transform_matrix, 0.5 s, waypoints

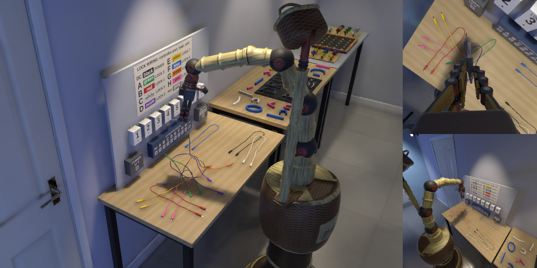R 556 305 408, 11 17 -98, 83 -56 0, 12. Base. Camera -832 1452 1453, 62 -57 -54, -67 -74 1
matrix: 0.550 0.827 0.114 0.556 0.810 -0.562 0.166 0.305 0.202 0.001 -0.979 0.408; gripper: 0.012
base: 0.000 0.000 0.000

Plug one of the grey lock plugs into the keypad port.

matrix: 0.525 0.827 0.200 0.558 0.770 -0.562 0.303 0.309 0.363 -0.005 -0.932 0.619; gripper: 0.000
